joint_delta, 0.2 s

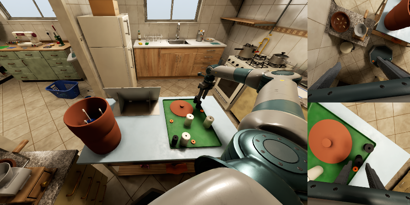R joints 82 81 -97 73 -87 75 -5, 488 -735 111, 0 0 -100, -5 -100 0, 48. L joints 13 122 9 114 128 -96 25, 366 482 501, 0 0 -100, 0 -100 0, 128. Torso joints 819. Base. Head -31 43. Camera 124 -43 690, 63 -37 -68, -51 -86 0

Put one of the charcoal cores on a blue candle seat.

R464485490481512456493500 L499500500500500500500500 B500500500
